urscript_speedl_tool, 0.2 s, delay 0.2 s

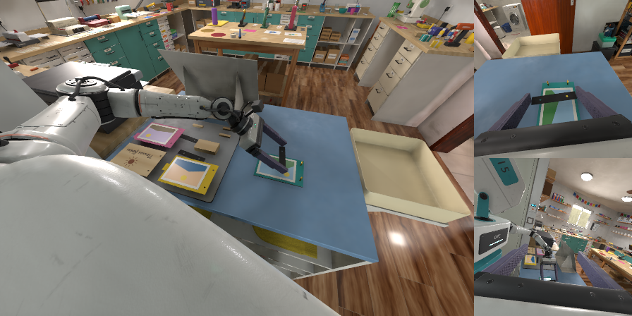R 386 21 92, -82 7 57, 55 -16 82, 128. L 157 408 358, 78 61 -14, -17 -1 -98, 115. Base. Head 34 50. Camera 472, 0 76 65, 100 0 0

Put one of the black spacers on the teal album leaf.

speedl(in_tool([0.000, 0.000, 0.000, 0.00, 0.00, 0.00]), a=5) # right
rq_move(0) # right
speedl(in_tool([0.016, 0.011, 0.038, -0.10, 0.04, 0.07]), a=5) # left
rq_move(38) # left
set_base([0.000, 0.000, 0.00])
set_head([0.00, 0.00])
